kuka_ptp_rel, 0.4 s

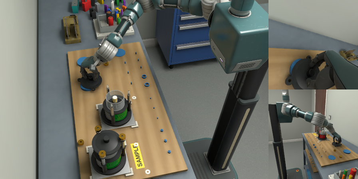R joints 73 48 -97 92 38 -73 98, 606 -259 60, 0 -1 -100, 77 -63 0, 32, tips 15 23 124, 24 71 125, 6 70 125, -10 40 66, -22 39 59. Torso joints 797. Base. Camera 627 813 1088, -15 -67 -73, -97 22 0

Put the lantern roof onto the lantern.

GRIP(17.6)
SET_thumb({thumb_x 0.2, thumb_y 3.8, thumb_z 0.0})
SET_index({index_x 0.0, index_y -5.0, index_z 0.0})
SET_middle({middle_x 0.0, middle_y -5.3, middle_z 0.1})
